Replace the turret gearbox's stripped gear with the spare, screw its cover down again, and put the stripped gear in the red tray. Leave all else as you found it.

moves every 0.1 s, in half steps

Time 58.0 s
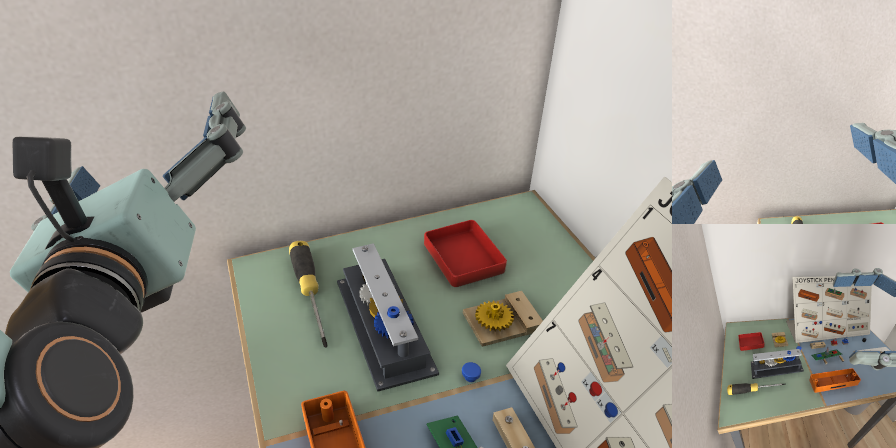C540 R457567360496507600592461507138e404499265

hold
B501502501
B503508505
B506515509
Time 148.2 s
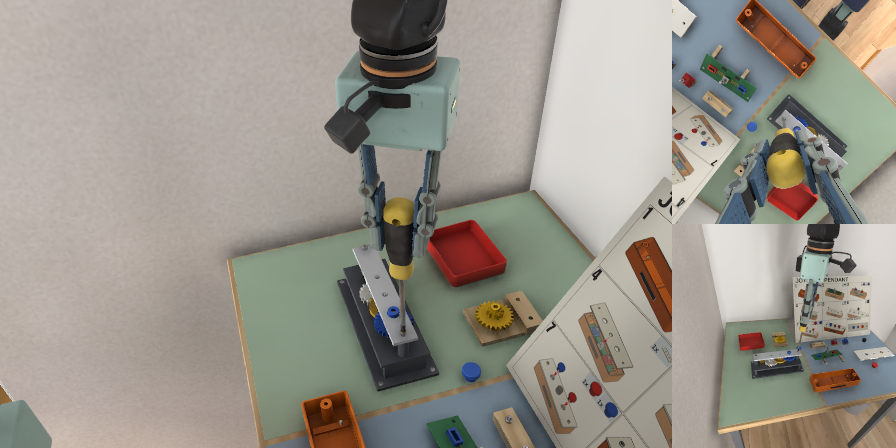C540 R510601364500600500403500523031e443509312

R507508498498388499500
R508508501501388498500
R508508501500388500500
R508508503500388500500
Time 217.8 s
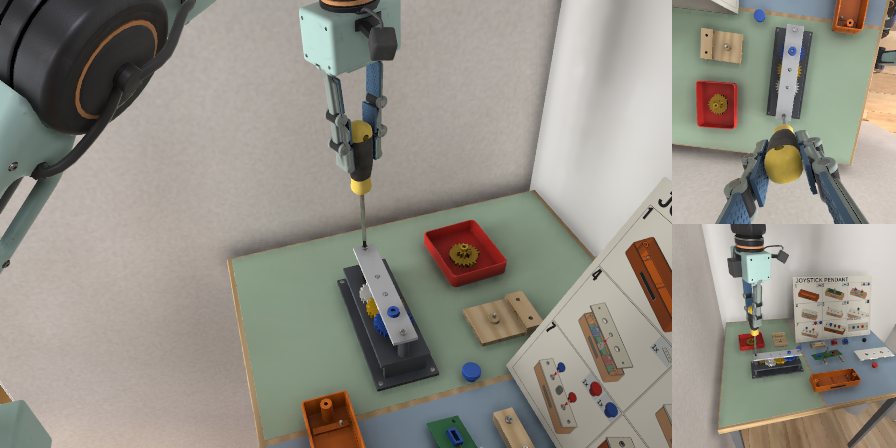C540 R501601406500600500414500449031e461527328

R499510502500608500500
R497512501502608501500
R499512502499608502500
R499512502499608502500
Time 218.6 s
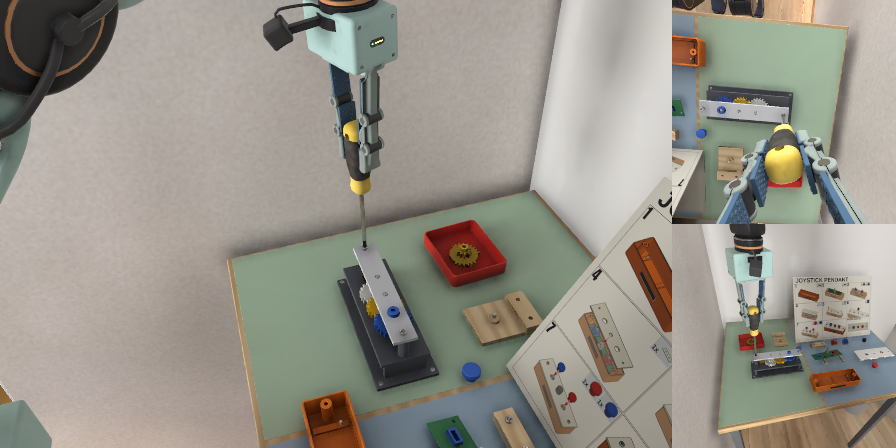C540 R501601406501600500444501583031e453524333

R499512504501608503500
R499512504501606503500
R501512504501610503500
R501512504501610503500
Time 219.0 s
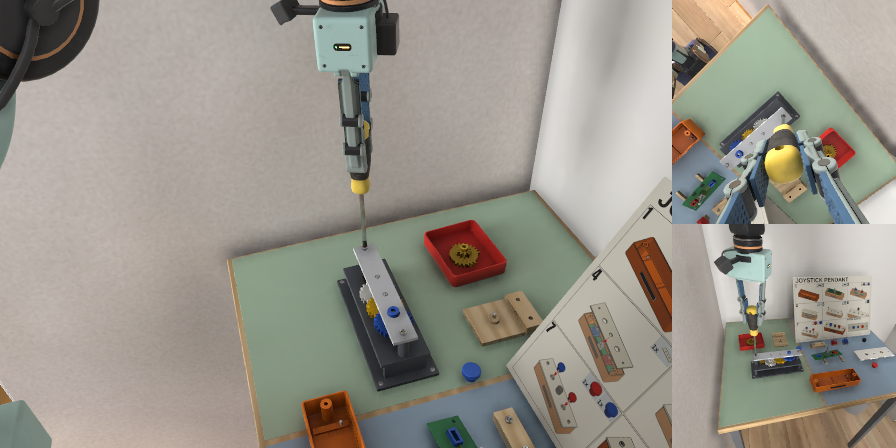C540 R501601406501600499531501595031e450523336

R501512503501608503500
R499512502502606501500
R499512502502600501500
R499512502502562501500
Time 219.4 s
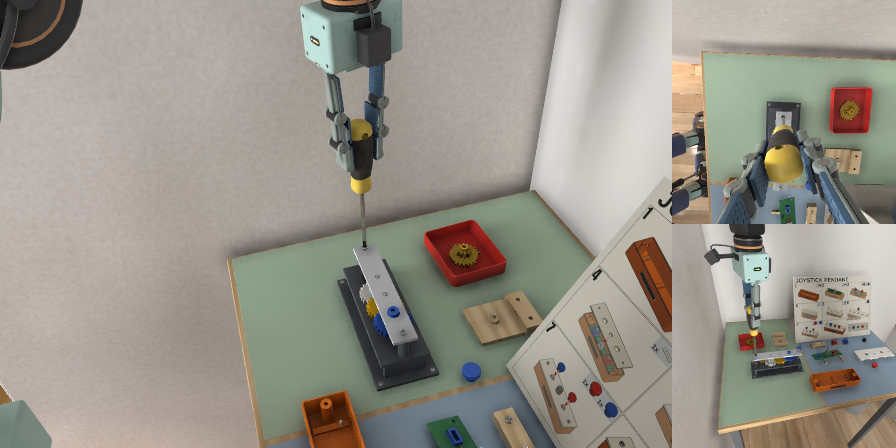C540 R502601406500600500589500545031e446523338

R502512501502524501500
hold
R499512502
R499510502
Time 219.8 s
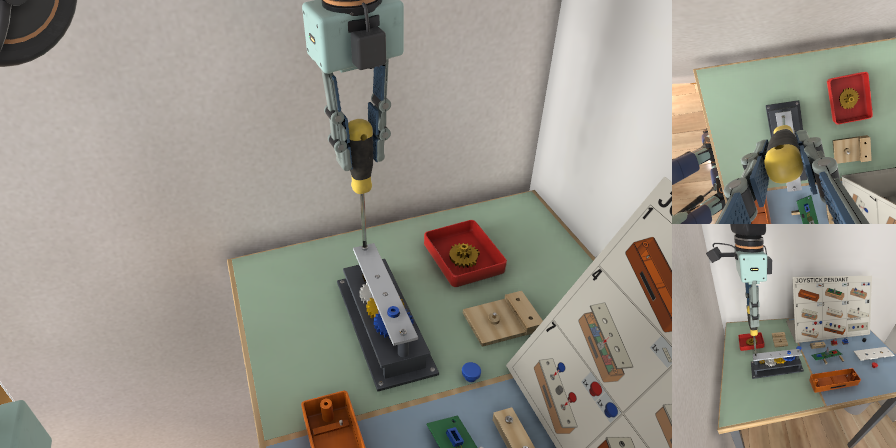C540 R502601406500600500593500536031e446522338

R499500504
R499492504500494500500
R499490504500456500500
R497492501502414501500
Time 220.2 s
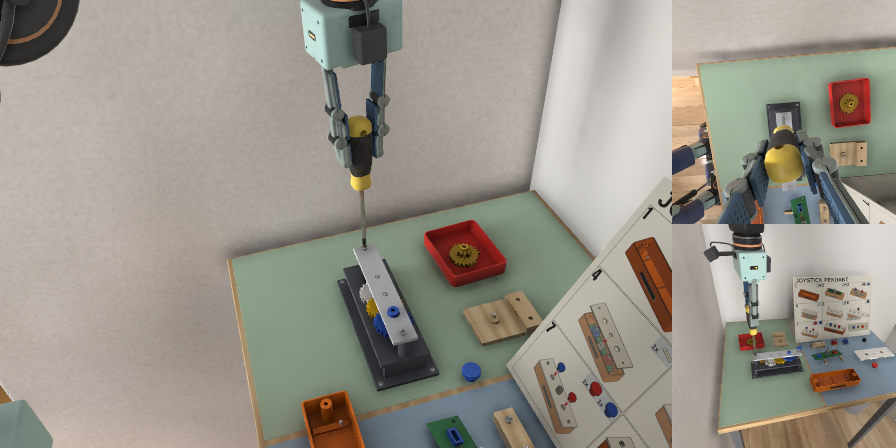C540 R501600407500600500591500542031e446523338

R498498499500398500500e519500483
R498500499500396500500
R498500499500396500500
R499498497500394500500
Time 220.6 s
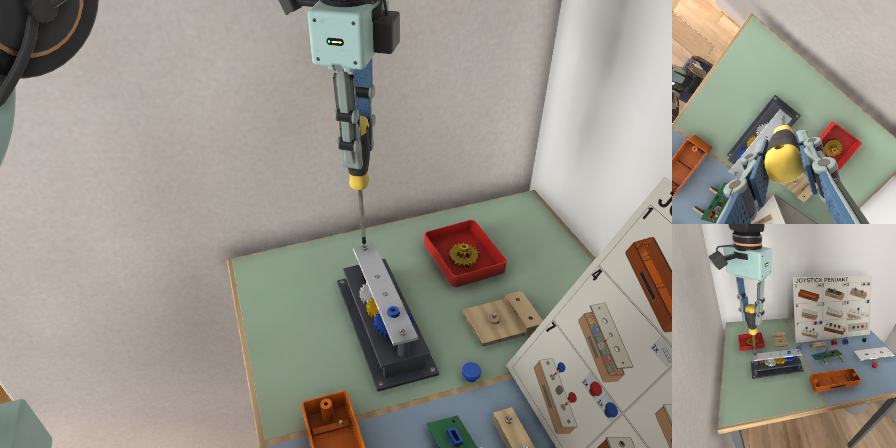C540 R501600407500600500527500596031e450523335

R497498497501392498500
R499500497501394498500
R499500497500396500500
R499500497500394500500
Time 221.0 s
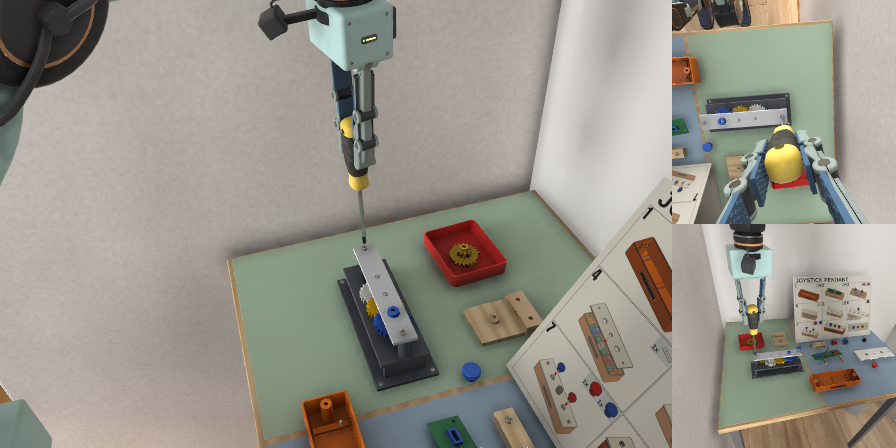C540 R500600406500600500449500586031e453523332

R501500496500394500500
R501500496500392500500
R501500498500394500500
R501500498501394498500e522510486
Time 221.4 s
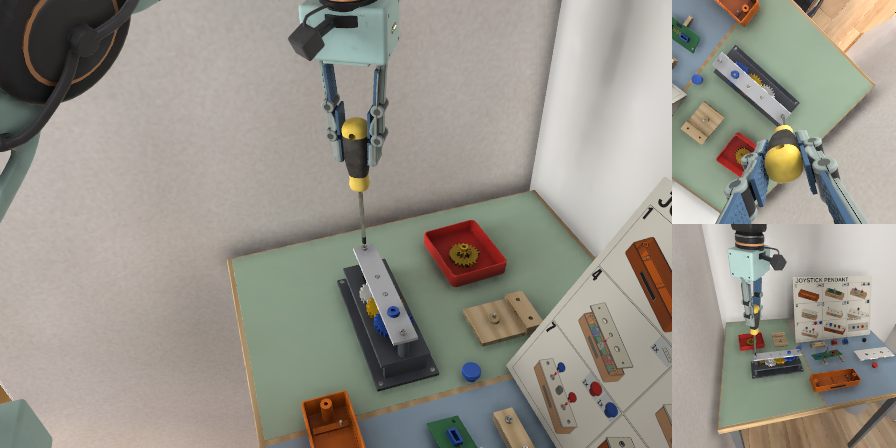C540 R501600405499600500402499522031e456524330

R503498499501394498500
R503500497500394500500
R503500499500394500500
R504500501501396498500
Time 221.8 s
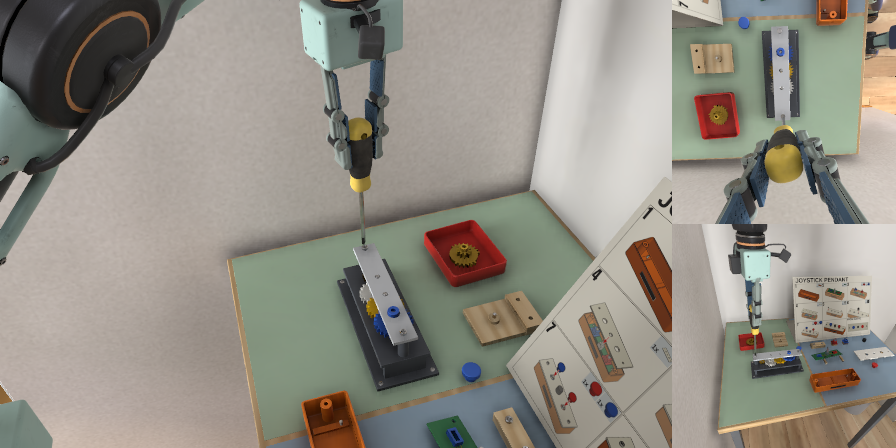C540 R501600405499600500416500445031e460527327

R504500501501392498500
R502500501501394498500
R502498501500394500500
R502498501500394500500e523518495
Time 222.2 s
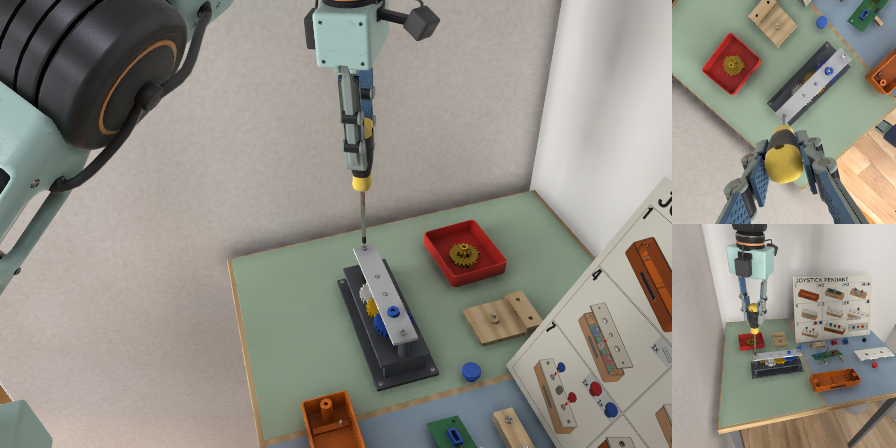C540 R502600405500600500482500402031e464529326

R503500503501394498500
R501502503501402498500
R499510502500438500500
R500518500500486500500
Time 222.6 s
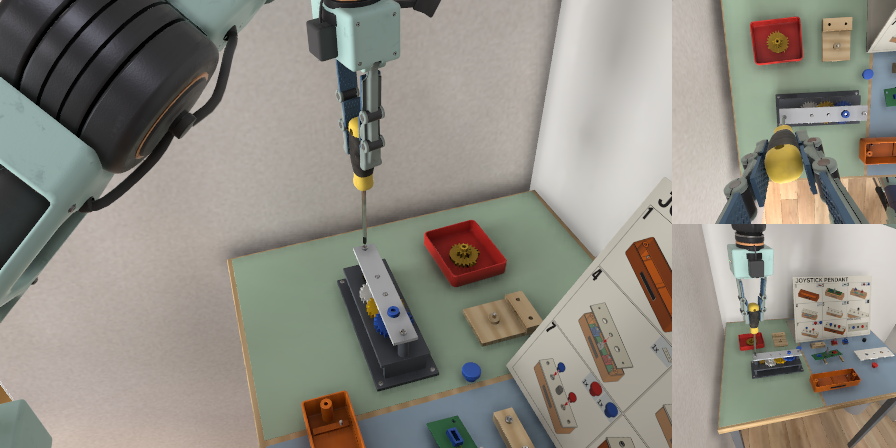C540 R502601406500600500547500412031e468532325

R498512499500542500500
R499506497500586500500
R498506499499604502500
R498506499499608502500e487490506
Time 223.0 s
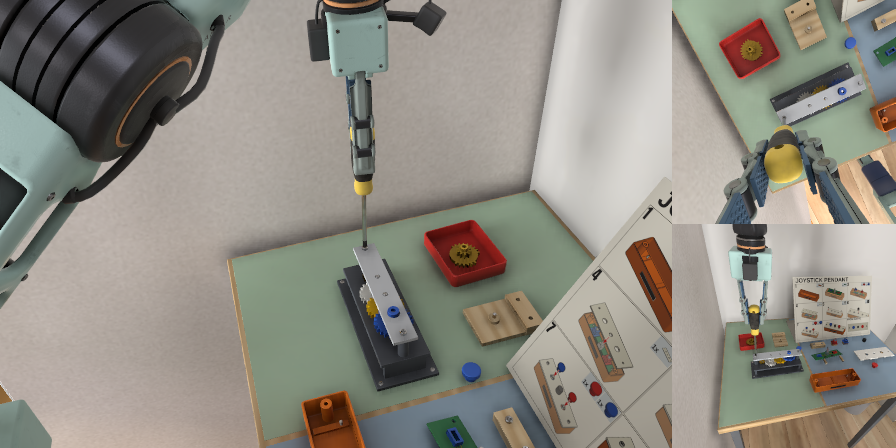C540 R502602405500600500507500400031e465530325

R496506501499608502500
R496506501499608502500
R496506501499608502500
R496508501501610503500
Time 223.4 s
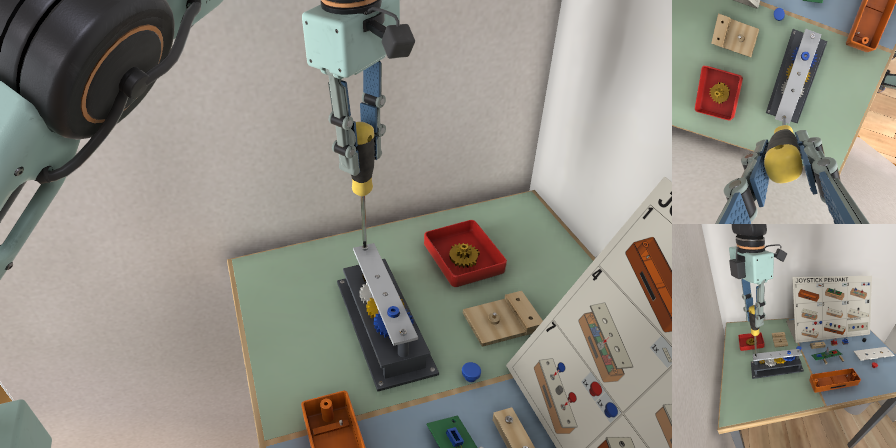C540 R502602405500600500426500433031e461527327

R496508501501608503500
R497508503499610502500
R498508506499610502500
R499508504499610502500
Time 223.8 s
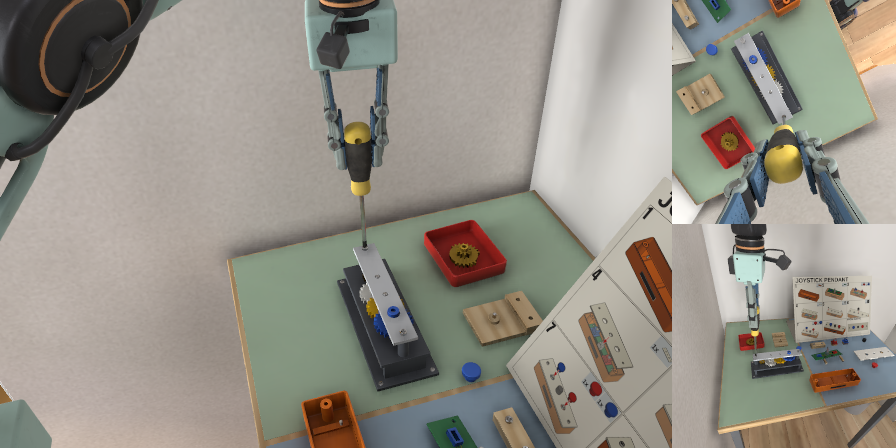C540 R501602405500600500400500497031e457525330

R499508504502608501500e489496507
R499508504502608501500
R499508504501608503500
R501508504501610503500
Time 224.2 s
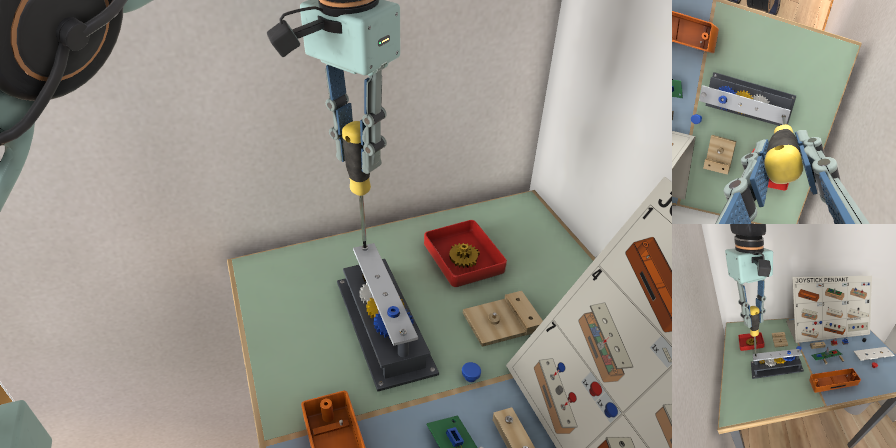C540 R501602406500600500436500577031e454524332

R499508504499608502500
R499508502502610501500
R499508502502610501500
R501508503501610503500
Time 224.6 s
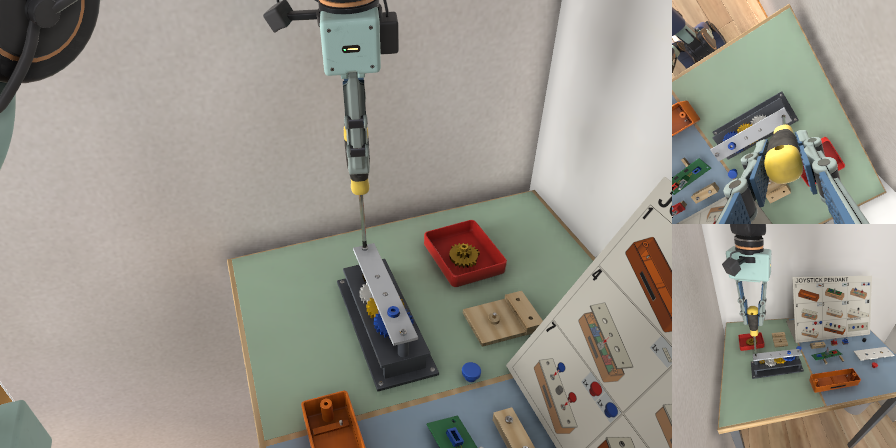C540 R501602406500600500512500599031e450523334

R501508504499608502500
R501508503500608500500
R499508502500610500500
R500508500502602501500
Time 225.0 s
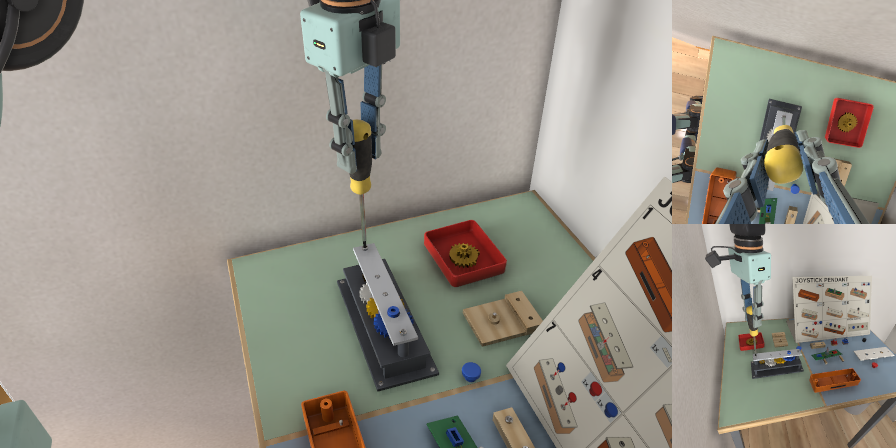C540 R501601406500600500580500560031e447522338

R500508500500564500500
R499508502499524502500
hold
R500508500
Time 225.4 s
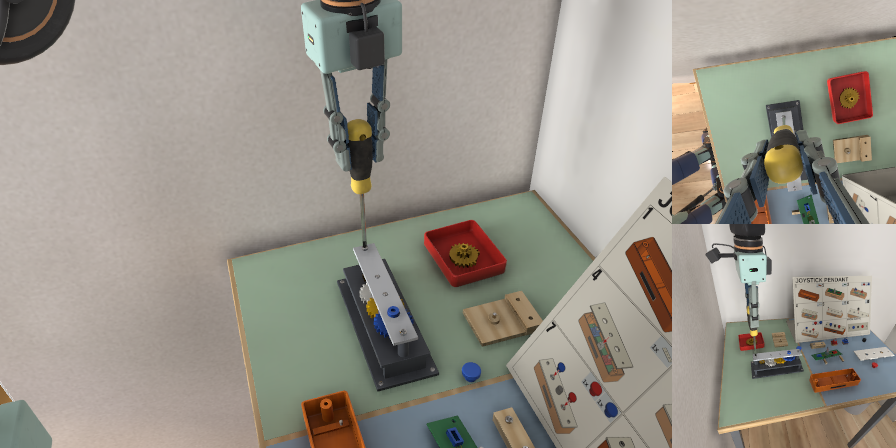C540 R501601406500600500593500535031e446522339

hold
R499500502
R501492504500494500500
R499490504500456500500
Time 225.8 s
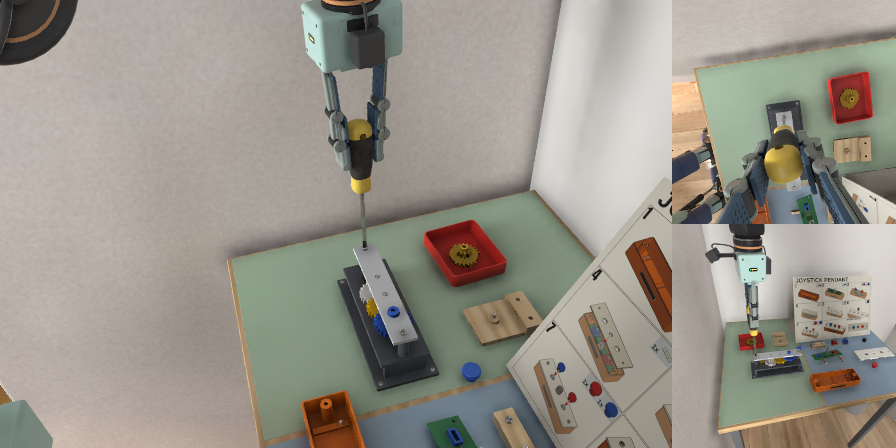C540 R501601406500600499593500537031e446523339

R498492499502414501500
R499498497502398501500
R498498499500394500500e519500483
R498498499500394500500
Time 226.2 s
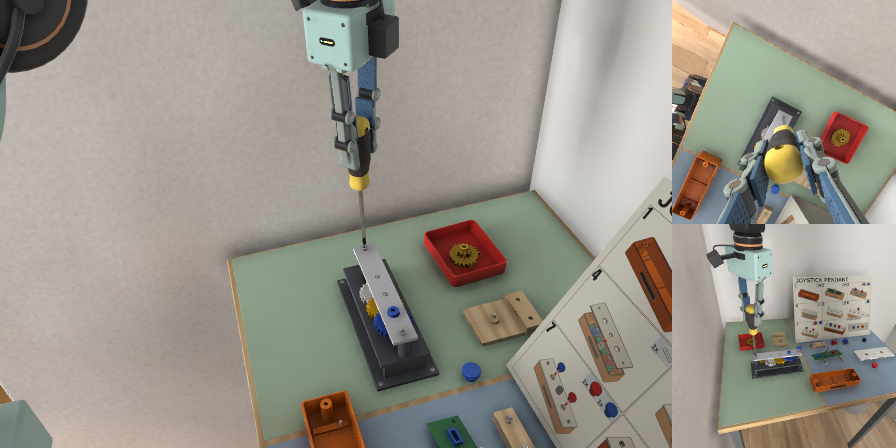C540 R501600406500600500546500589031e449522336

R499500497500394500500
R499500497500394500500
R498500499501394498500
R501500498501394498500
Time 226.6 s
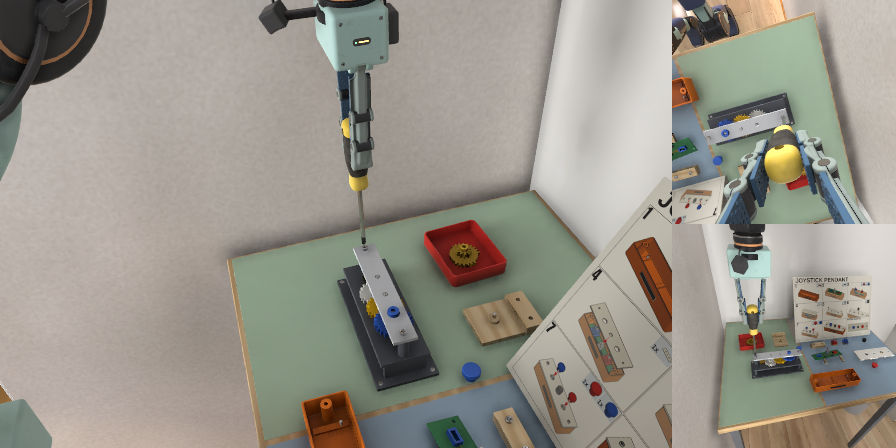C540 R501600406500600500467500594031e452523333

R501498498500394500500
R501498498500394500500
R501500498500392500500
R501500496500394500500e522510486
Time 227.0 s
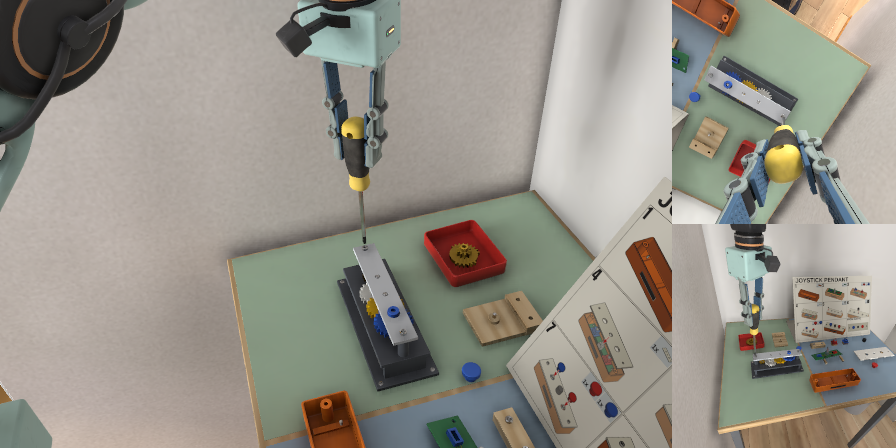C540 R501600406500600500409500541031e455524331

R501500496500394500500
R503500499501394498500
R502500501501394498500
R502500501500394500500
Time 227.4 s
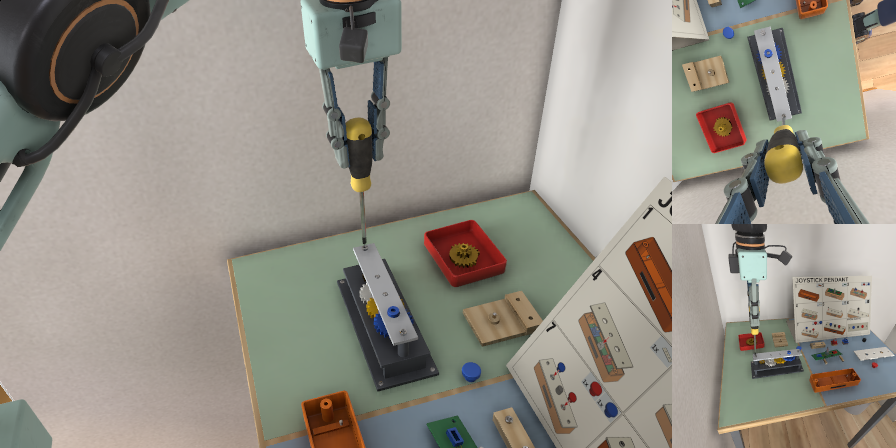C540 R501600405500600500407500463031e459526328

R503500499500392500500
R503500499501394498500
R502498501501396498500e522516491
R501498503500394500500
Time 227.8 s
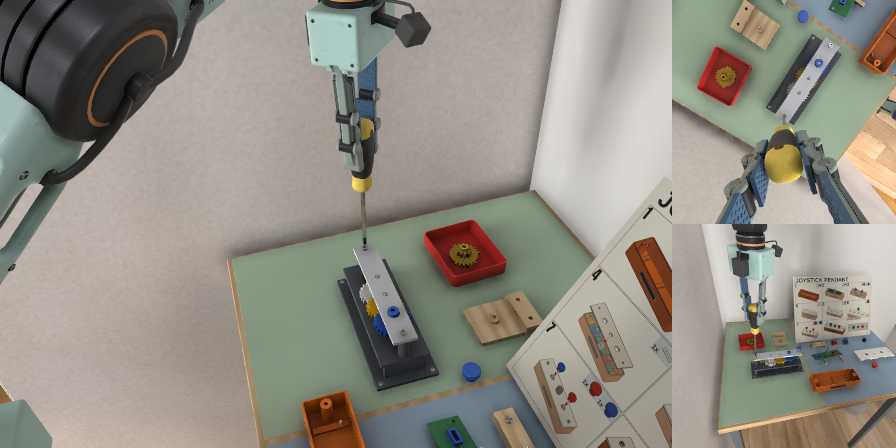C540 R502600405500600500462500407031e463528326

R504500501500394500500
R501500503501394498500
R499502502501400498500
R499510502500438500500
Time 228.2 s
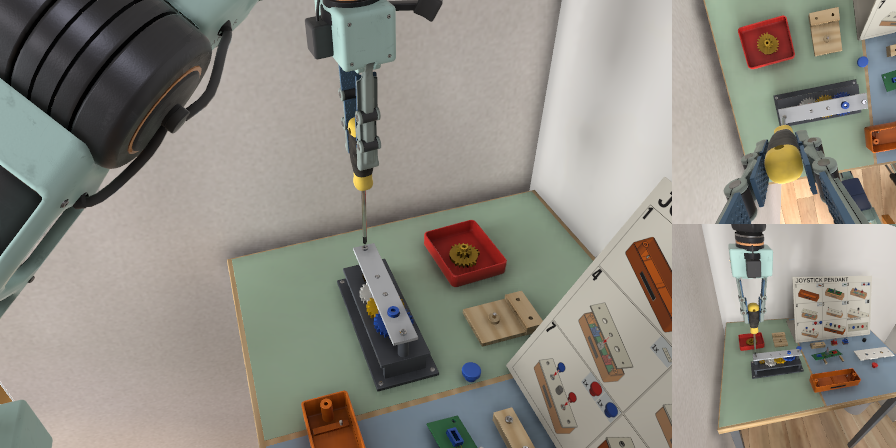C540 R502600406500600500539500408031e467532325

R500516500500486500500
R500512500500542500500
R498508499500586500500
R498506499499604502500
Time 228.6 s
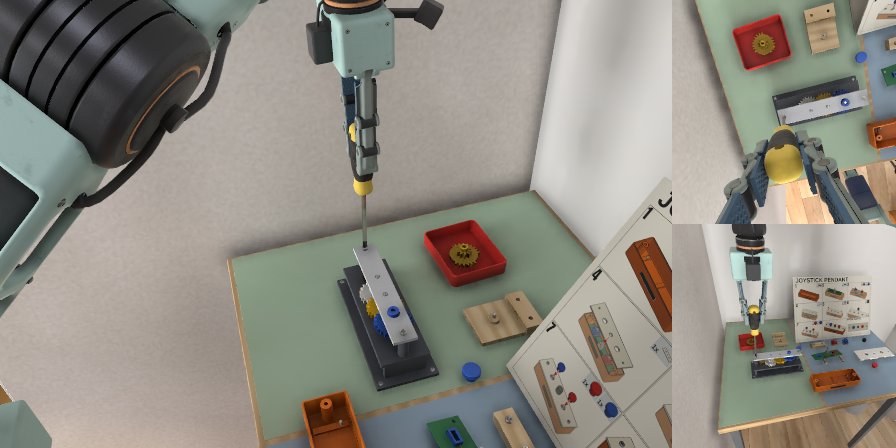C540 R502602405500600500517500401031e466531325

R498506499499606502500
R498506499499608502500e487490506
R497506501500610500500
R497508501500610500500
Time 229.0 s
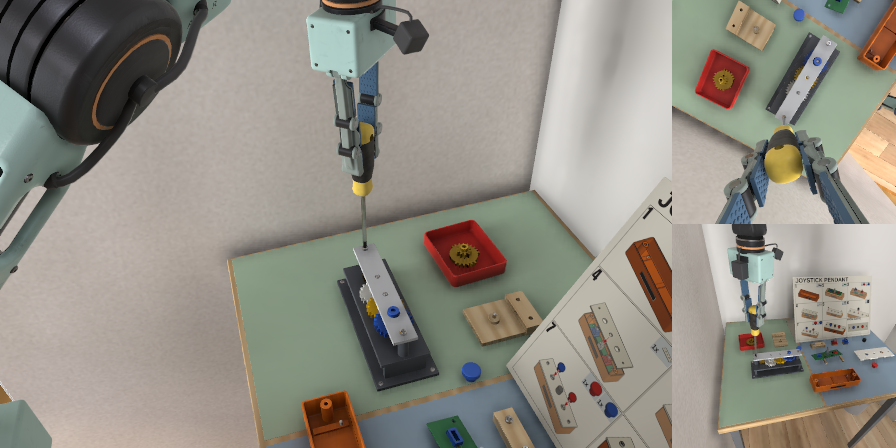C540 R502602405500600500441500419031e462528327

R497508501499608502500
R497508501501608503500
R497508503502608501500
R497508503500608500500
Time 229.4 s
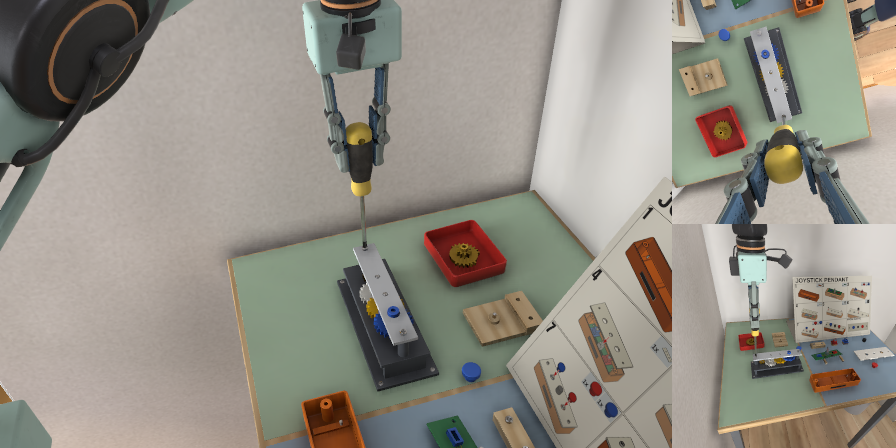C540 R501602405500600500403500477031e458525329

R499508504499608502500
R499508504501610503500
R499508504501608503500e489496507
R499508504500608500500e488498509
